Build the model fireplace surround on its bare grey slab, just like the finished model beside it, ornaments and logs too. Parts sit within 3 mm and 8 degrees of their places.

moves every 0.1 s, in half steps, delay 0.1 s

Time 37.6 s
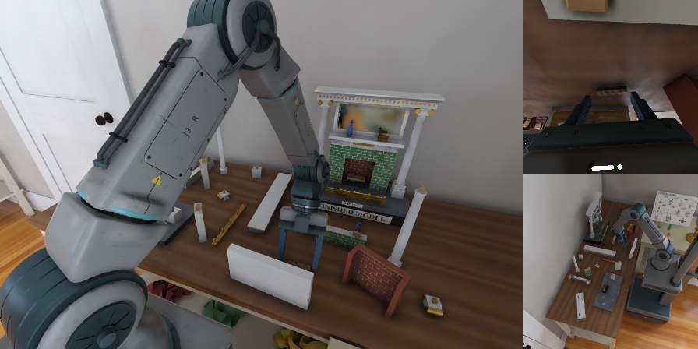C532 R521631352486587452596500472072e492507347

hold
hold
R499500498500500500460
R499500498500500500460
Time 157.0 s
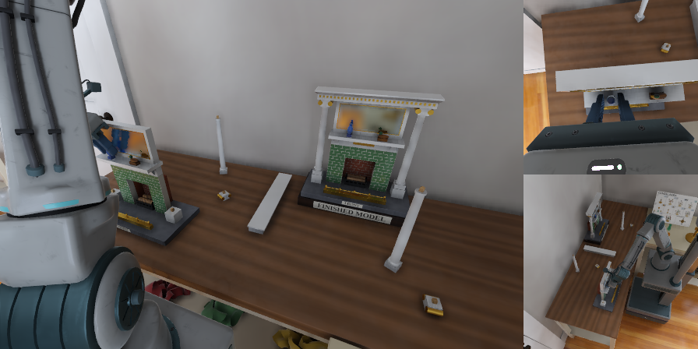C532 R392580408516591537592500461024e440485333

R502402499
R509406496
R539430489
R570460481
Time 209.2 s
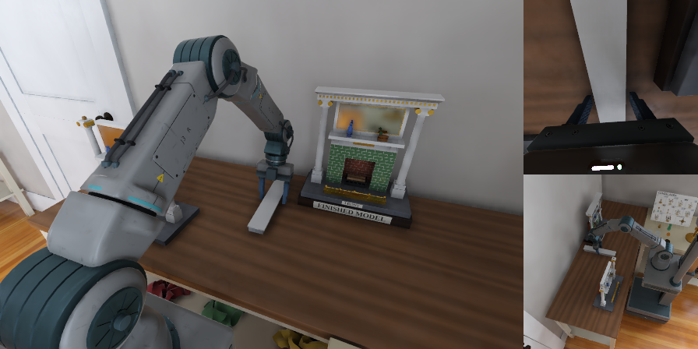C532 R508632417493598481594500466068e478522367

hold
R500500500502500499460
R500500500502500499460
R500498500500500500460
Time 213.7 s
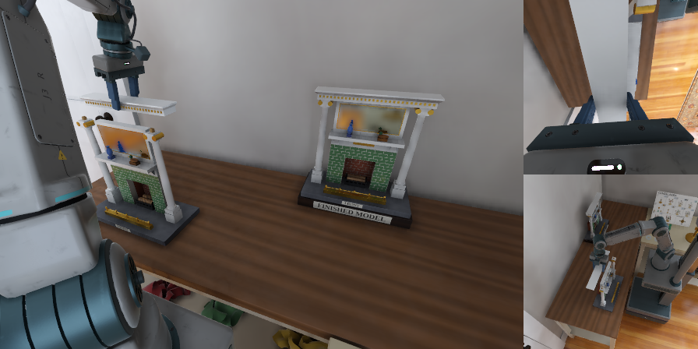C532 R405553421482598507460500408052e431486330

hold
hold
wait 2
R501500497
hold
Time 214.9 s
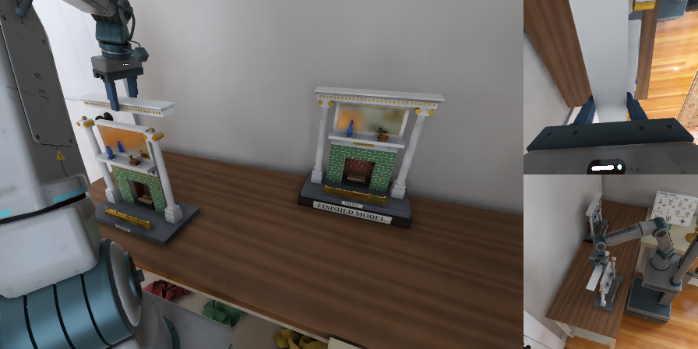C532 R405553421482598507461500408052e430486330

R495498446501500502500
R497500445
R498502451
R499502460
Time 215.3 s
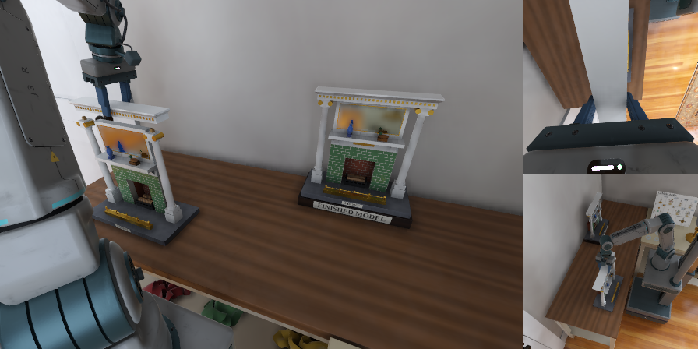C532 R404554410481598508460500408052e433482322

R498506473
R498510486
R500512496
R501510497
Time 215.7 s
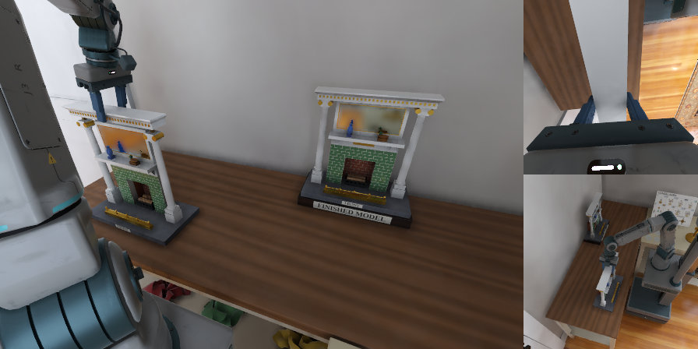C532 R404555406481598508461499408052e435480317

R502510499
R500510500
R500510500
R500508500
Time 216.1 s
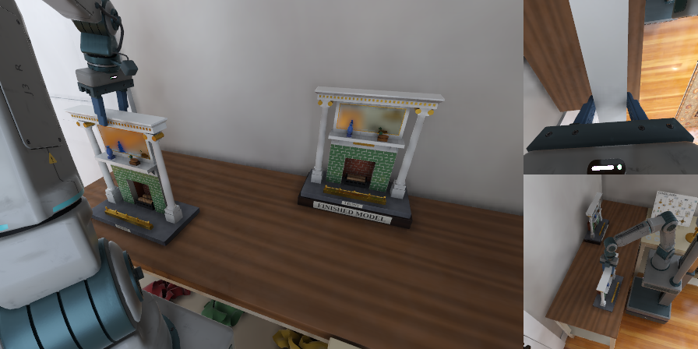C532 R404558406481598508461499408052e434480318

hold
hold
hold
R500500500500500500510
R500500500500500500508
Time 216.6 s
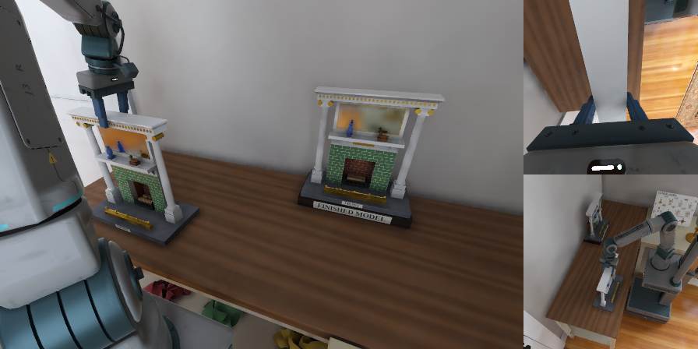C532 R404559406481598508461499408052e434480318

hold
R502490499
R502472499
R500446494
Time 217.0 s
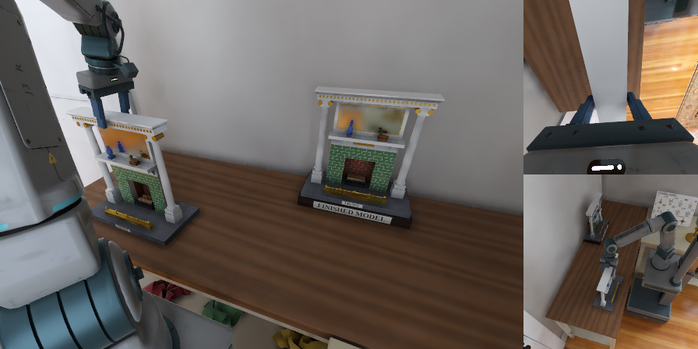C532 R404558406481598508461499408060e434480318

R496426489500502500519
R491412478
R487408467500500500526
R484414461
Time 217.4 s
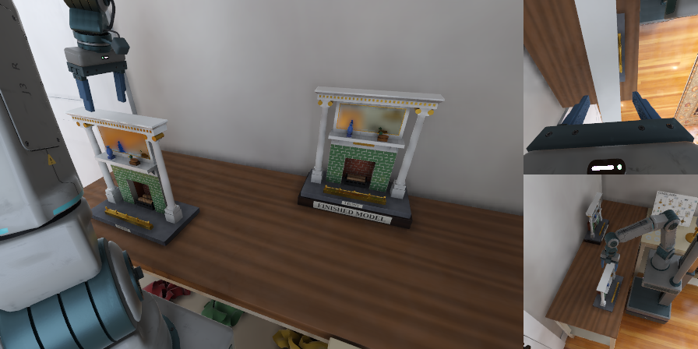C532 R403545403481598508460500408079e436479314

R485426463
R488450470
R490478476
R493496483
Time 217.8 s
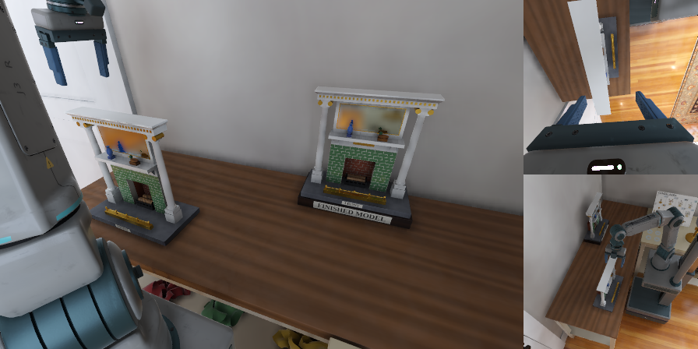C532 R400530396481598508460500408090e439477308

R497500493
hold
hold
hold
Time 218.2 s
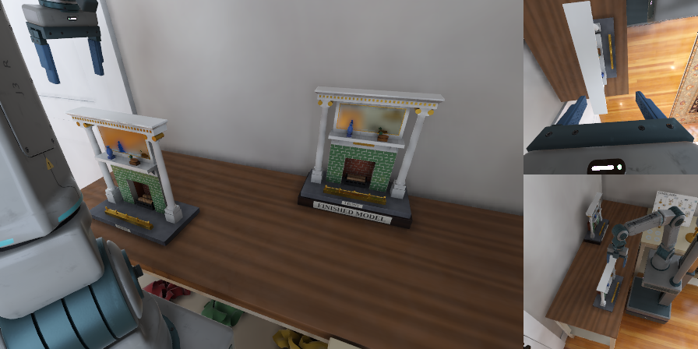C532 R399529394481598508460500408090e440477307

hold
hold
hold
hold
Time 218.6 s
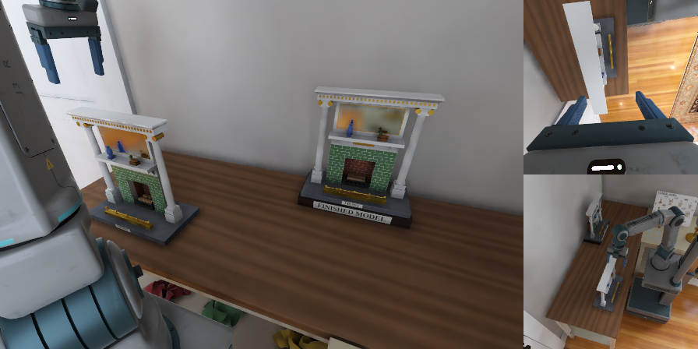C532 R399529394481598508460499408090e440477307

hold
hold
hold
hold
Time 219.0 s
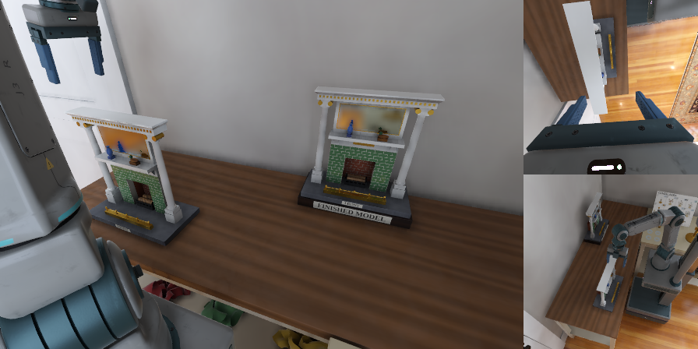C532 R399529394481598508460499408090e440477307

done
